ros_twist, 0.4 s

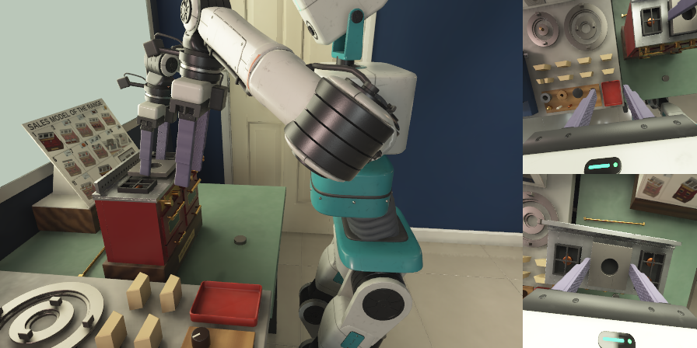R 548 69 278, 21 0 -98, 1 -100 0, 90. L 365 320 363, 20 0 -98, 0 -100 0, 63. Base. Camera 169 871 592, 11 -92 -38, -99 -12 -1

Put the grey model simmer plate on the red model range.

right_twist: {linear: {x: 0.001, y: -0.001, z: -0.020}, angular: {x: 0.00, y: 0.00, z: 0.00}}
right_gripper: {position: 0.080}
left_twist: {linear: {x: 0.000, y: 0.000, z: 0.000}, angular: {x: 0.00, y: 0.00, z: 0.00}}
left_gripper: {position: 0.063}
cmd_vel: {linear: {x: 0.000, y: 0.000}, angular: {z: 0.000}}
